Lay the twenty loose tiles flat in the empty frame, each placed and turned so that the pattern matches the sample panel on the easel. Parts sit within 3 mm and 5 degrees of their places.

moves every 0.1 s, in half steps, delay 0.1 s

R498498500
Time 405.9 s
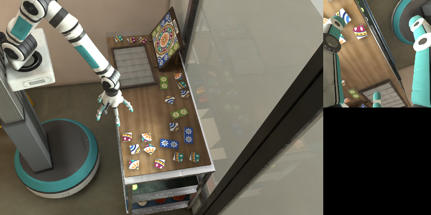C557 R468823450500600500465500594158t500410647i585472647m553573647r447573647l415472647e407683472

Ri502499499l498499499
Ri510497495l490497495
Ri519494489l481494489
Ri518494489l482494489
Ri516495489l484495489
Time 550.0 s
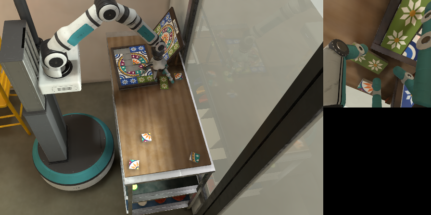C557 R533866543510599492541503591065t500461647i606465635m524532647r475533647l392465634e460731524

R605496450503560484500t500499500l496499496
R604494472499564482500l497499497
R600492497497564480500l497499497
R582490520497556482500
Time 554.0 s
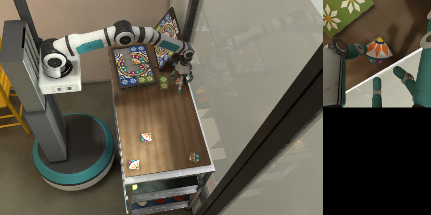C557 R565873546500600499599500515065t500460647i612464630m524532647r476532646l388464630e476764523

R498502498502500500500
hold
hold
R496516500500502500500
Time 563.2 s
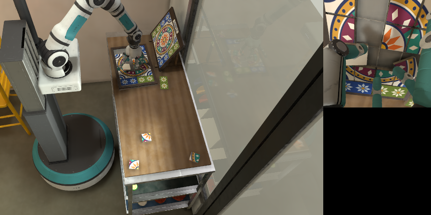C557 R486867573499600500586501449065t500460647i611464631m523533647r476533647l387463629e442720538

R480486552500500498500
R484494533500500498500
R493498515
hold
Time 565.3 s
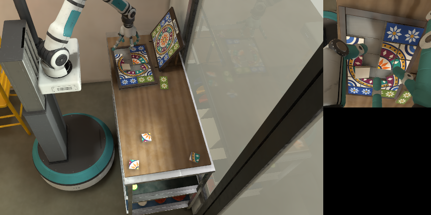C557 R478852596500600500586500449065t500460647i611464631m523533647r476533647l387463629e431716543

R541518457494510496500
R560528441492514495500
R575538428490516495500
R581546424488516495500
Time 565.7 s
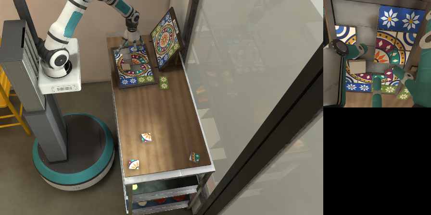C557 R489857586502600495581496442065t500460647i611464631m523533647r476533647l387463629e439720542

R575548426488516495500
R564544437490514495500
R545532457492508495500
R526520472494504496500
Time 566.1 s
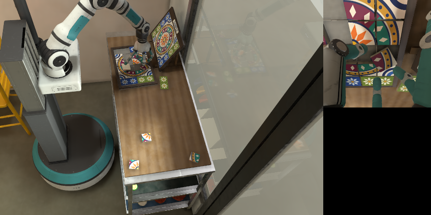C557 R504867572504599487574489434065t500460647i611464631m523533647r476533647l387463629e449728541

R511508487498502498500
hold
hold
hold
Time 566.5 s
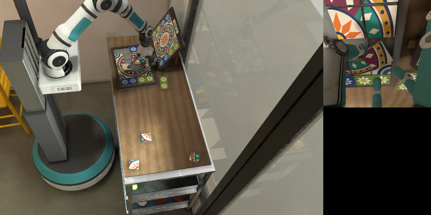C557 R507869570504599485573487433065t500460647i611464631m523533647r476533647l387463629e450729541

R500514494494496500500
R499530492488494501500t500503500m499499500r502498500
R499532492t500506500m497496500r504495500
R500522494
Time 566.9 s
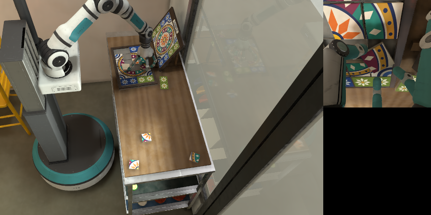C557 R507874569504598480575484436061t500463647i611464631m522531647r478531647l387463629e452733544

R498510494t500504500m497496500r503496500
Rt500502499m500499499r501498499
Rt500505498i499500501m499497499r502497498l503501502
Ri497501503l505502504
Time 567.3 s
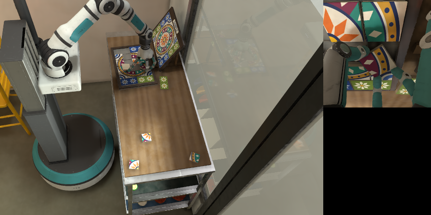C557 R507875568504598480575484436055t500465647i611464631m521530646r480528647l387463629e452734544

Rt500506498i496501504m498496499r502497499l506502505
Ri496501504l506502505
R500494498i496501503l506502505
R500486500l506502505
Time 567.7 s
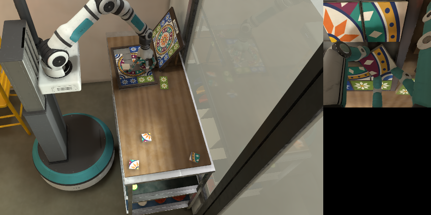C557 R507875568504598480575484436054t500465647i606465635m521529646r481528646l395466635e452734544

R498480500i498501502l505502504
R498478500i497501502r501496499l503501502
R499476488l501500500
R500474472502502500500
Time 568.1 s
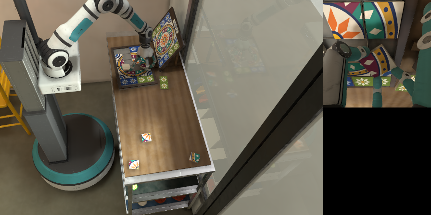C557 R507872569505598480575484436054t500466646i603467638m521529646r480528646l400468640e451732543

R502476446504506502500i498501501l501500501
R504478415508510501500i497501502l502501501
R504482393510512501500
R503486379510514501500
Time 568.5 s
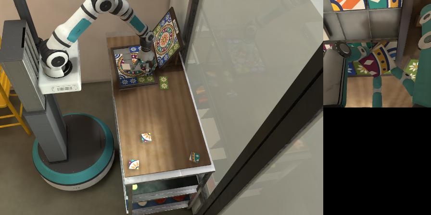C557 R508867552503599485571488431054t500466646i599468640m521529646r480528646l402468641e451724532

R503492373510516501500
R505496371510516501500
R505506373510514501500
R505518375510514501500
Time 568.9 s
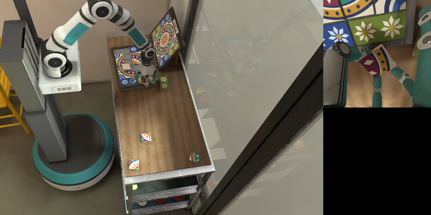C557 R509867526500600493563495423054t500466646i599468640m521529646r480528646l402469640e453720516

R504532387510512499500
R503544406508510499500
R501546434506508500500
R501540462
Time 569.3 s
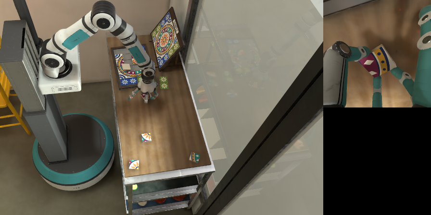C557 R510876506500600500557500418054t500466646i599468640m521529646r480528646l402469640e459725504

R499530484t500503500m499498500r500498500
R498518496t500499500m500499500r500499500
R498508498m500501500r500501500
Rm501501500r500501500
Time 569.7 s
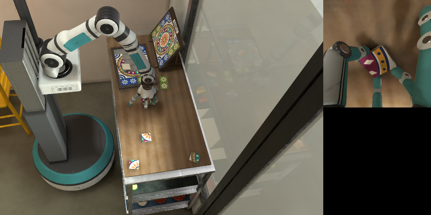C557 R510881504500600500557500418055t500464647i599468640m521529647r480528647l402469640e462728503

Rt500500499r499501500
Rt500499500m501501500r499502500
R498492500t500496500m502503500r497503500
R498482500t500497500
R500472500500496500500i506498496m501502500r498502500l494498496
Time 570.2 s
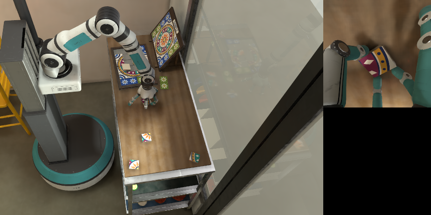C557 R510880504500600500557500418061t500462647i599468640m522532647r478531647l402469640e461727503

R500468498500488500500i510497493m501500500l490497493
R500472500500472500500i511497492l488496492
R498486500500454500500i508497493
R500496502500436500500l494498495
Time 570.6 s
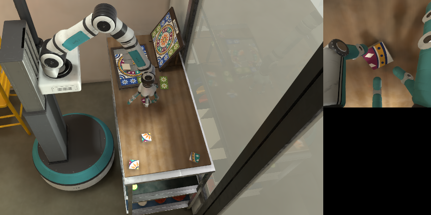C557 R511874504500600500568500427063t500461646i609465633m524532647r477532647l392465633e458724503

R500498502500424500500i504499496
R500498502500420500500
R500498502500418500500i504499496
R502498502500418500500
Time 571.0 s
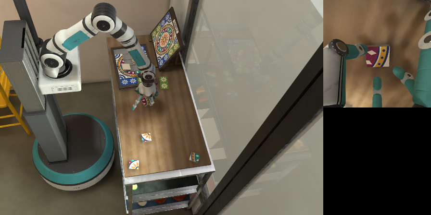C557 R511874505500600500597500474063t500461646i610465632m524532647r477532647l388464630e458724503

R502498504500416500500
R500498502500422500500
R500498502500430500500
R500496500500446500500
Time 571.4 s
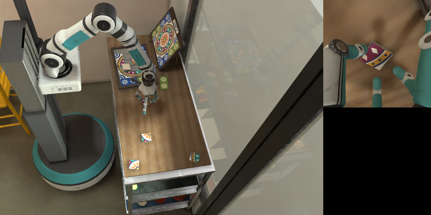C557 R511874505500600500597500526064t500461646i610464632m524532647r477532647l388464630e458724503

R500498500500464500500
R500498500500482500500
R498498500500494500500
hold
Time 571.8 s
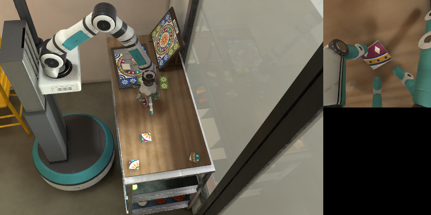C557 R512874506500600500585500553064t500461646i610464632m524532647r477532647l388464630e458724504

hold
hold
R498518496502498500500
R498534496t500501500i503499497m499499500r501498500
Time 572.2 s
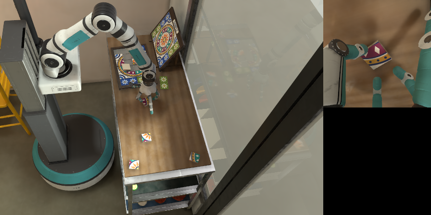C557 R512875506500600500584500554064t500461646i610464632m524532647r477532647l388464630e459725503

R498534496t500505500m497496500r503496500
R498520498r503496500
R498510500t500505500m497496500r503496500
R498502500t500501499i502499498m499499499r501498499
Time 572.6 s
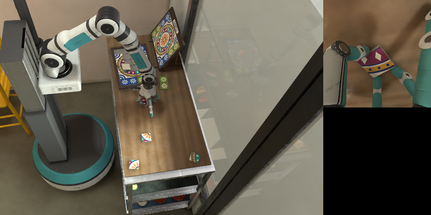C557 R512880505500600501584500554055t500465647i611464631m521529647r480529647l388464630e462729503

Rt500503499i499500500m499498499r501497499l504501503
Ri497501502r501498499l506502505
Rt500505499i497501503m498497499r502497499l506502505
Rt500504499i499500501l506502505
